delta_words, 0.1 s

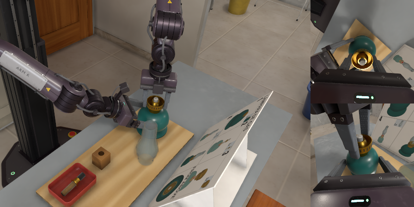R 51 704 760, 83 45 33, 37 0 -93, 101. L 74 658 769, 0 100 0, 100 0 -4, 58. Base. Camera 784, 7 65 76, 99 -11 0

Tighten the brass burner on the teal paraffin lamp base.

R right 1 tipaway 0 close 9 L right 0 cw 3 close 8 B500500500
